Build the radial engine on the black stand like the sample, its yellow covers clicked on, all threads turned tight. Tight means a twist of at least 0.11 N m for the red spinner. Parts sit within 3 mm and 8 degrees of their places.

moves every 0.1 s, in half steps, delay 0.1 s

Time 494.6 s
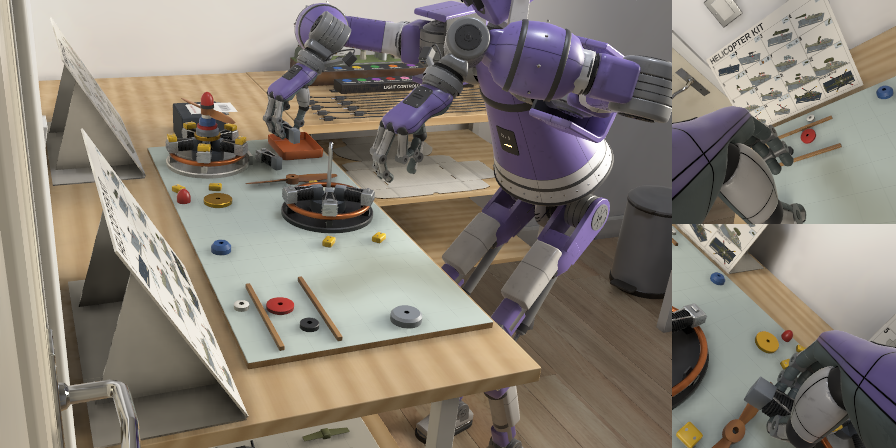C525 R482637650501600500418501443020t515530624i524565625m505565625r490542556e494600739 L530614547500600500579500561041t515481624i524426625m506426625r490460566e624578554

R549538393498492499500 L500500500
R544538408500492500500
R528534440e492518436
R515530469e497510469
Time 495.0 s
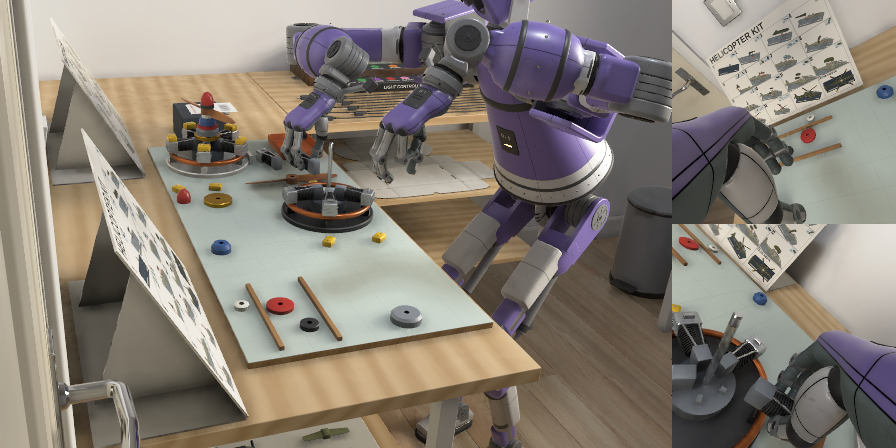C525 R492645628501600500421501439020t515530624i524565625m505565625r490542556e487605715 L530614547500600500579500561041t515481624i524426625m506426625r490460566e624578554

R506516489
hold
R500500500
hold
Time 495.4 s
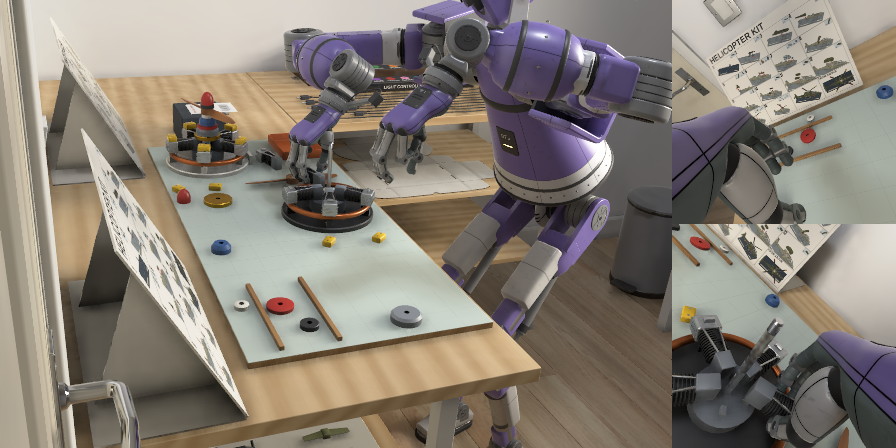C525 R494649624501600500421501438020t515530624i524565625m505565625r490542556e486606710 L530614547500600500579500561041t515481624i524426625m506426625r490460566e624578554

R500502500497498501500
R504504500495496504500
R507506499493494508500
R505508498
R503510499499498502500
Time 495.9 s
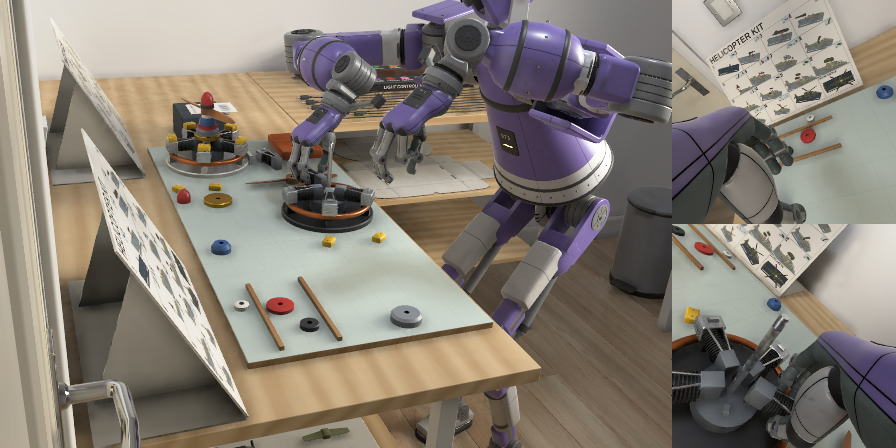C525 R495650623498600497423496436020t515530624i524565625m505565625r490542556e486607711 L530614547500600500579500561041t515481624i524426625m506426625r490460566e624578554

R502510501
R500510500
R500508500
hold
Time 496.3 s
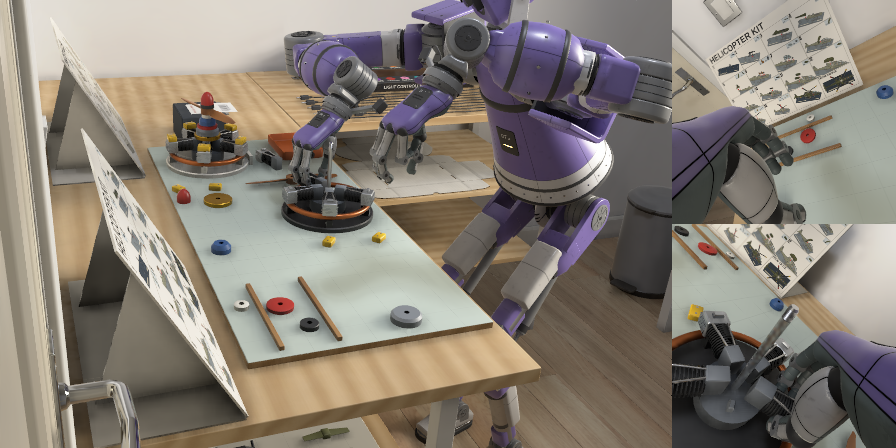C525 R495652623497600496424495435020t515531624i524565625m505565625r490542556e487609711 L530614547500600500579500561041t515481624i524426625m506426625r490460566e624578554

hold
R500500500t501520493i498488497m500489496r500501500
Rt500503499i500498499m500498499r500501500
Rt500499500i500501500m500501500r500499500
R500500500t500499500i500501500m500501500r500499500
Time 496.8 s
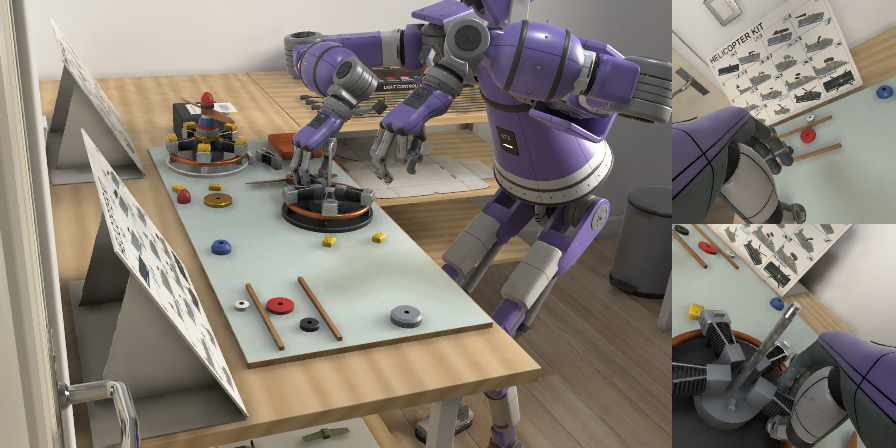C525 R495652623497600496424495435021t515530624i523566625m505566625r490543556e487609711 L530614547500600500579500561041t515481624i524426625m506426625r490460566e624578554

Rt500499500i500502500m500502500
R500496500t500498500i500502500m500502500
R500482500t500492500i500507500m500507500r500499503
R499464502t500491500i500507500m500507500r500499505
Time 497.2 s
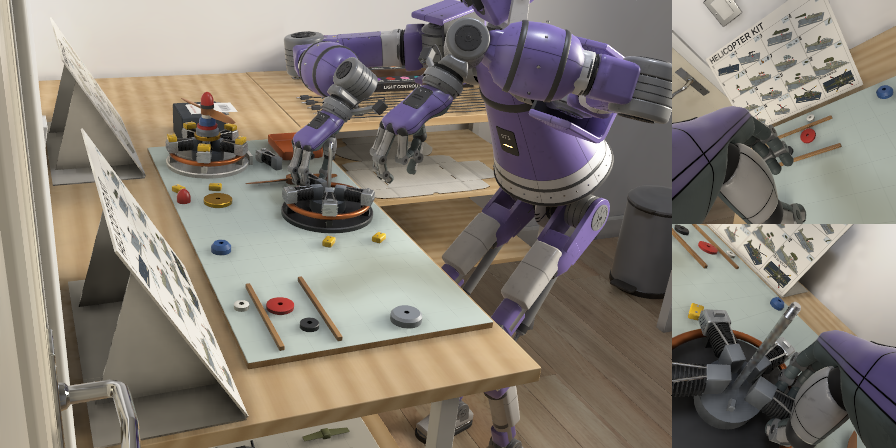C525 R495652623497600496424496435026t515527624i523569625m505568625r490542556e487609711 L530614547500600500579500561041t515481624i524426625m506426625r490460566e624578554

R494448511t500493500i500505500m501505500r500499505
R487444527t500497500i500501500m501501500r500499506
R470460559501502498500r500500505e507472570
R456480590r500500504e520478609
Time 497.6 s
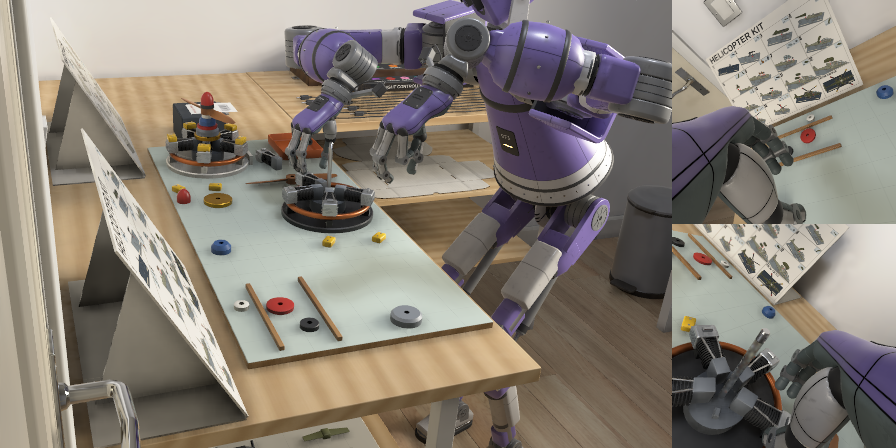C525 R494642626497600496424495435041t515519624i523575625m506575625r490540562e486605714 L530614547500600500579500561041t515481624i524426625m506426625r490460566e624578554

R446504607503504499500e534490626
R444522611504504497500e547496626
R445534613504504497500
R447536610501504498500
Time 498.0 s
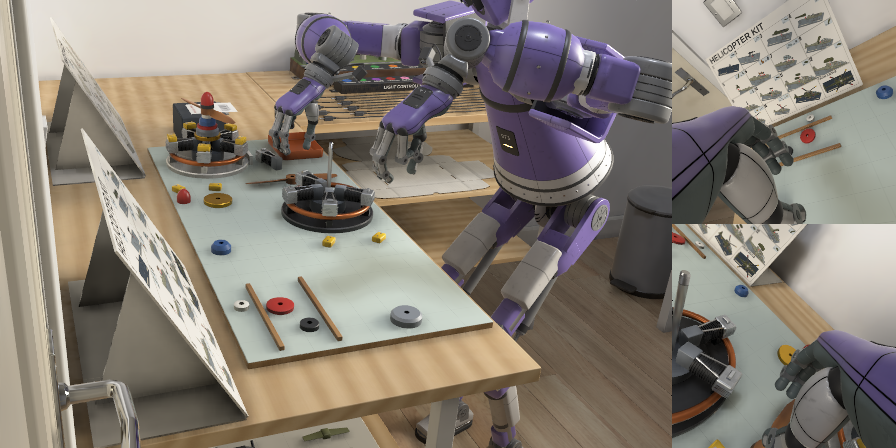C525 R483642647498600498422497437041t515519624i523574625m506574625r490540566e493602739 L530614547500600500579500561041t515481624i524426625m506426625r490460566e624578554

R448536604501504498500
R455530591503502499500
R466520566503502499500
R480512541
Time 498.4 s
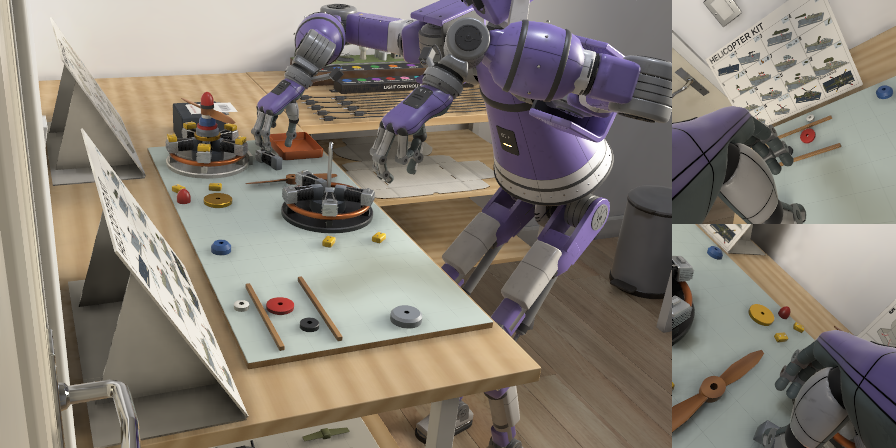C525 R473649669499600499421499439041t515519624i523574625m506574625r490540566e507600759 L530614547500600500579500561041t515481624i524426625m506426625r490460566e624578554

R490506518
R497502505
hold
R500500500
